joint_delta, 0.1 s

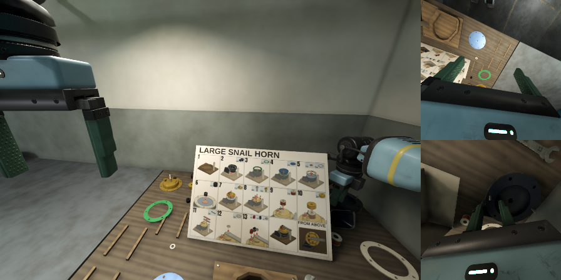R joints 131 38 -113 42 -72 86 -24, 654 -459 74, 1 0 -100, 43 -90 0, 34. L joints 158 40 -81 100 -51 115 -108, 388 191 369, 0 0 -100, 0 100 0, 110. Torso joints 372. Base. Camera 220 0 465, 94 0 -34, 0 -100 0

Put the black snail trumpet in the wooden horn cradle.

R501500500500500501500466 B500500500
